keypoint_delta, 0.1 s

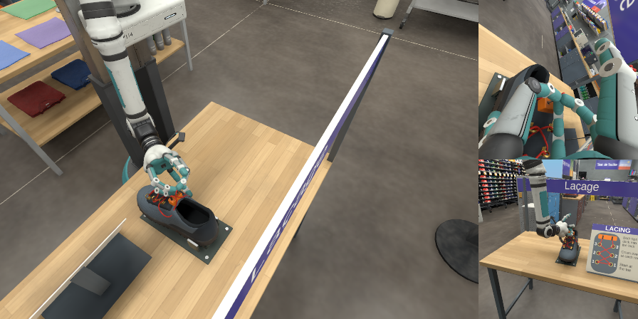R -171 645 382, 53 19 -82, -84 1 -54, 2, tips 0 -6 134, 89 -29 145, 7 8 135, -6 9 136, -110 -36 130. Base. Camera 849, 0 80 61, 100 0 0

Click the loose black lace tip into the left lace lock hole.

R500502501496500497503500502t500510490i500500500m496494495r502496498l499499499 B500500500
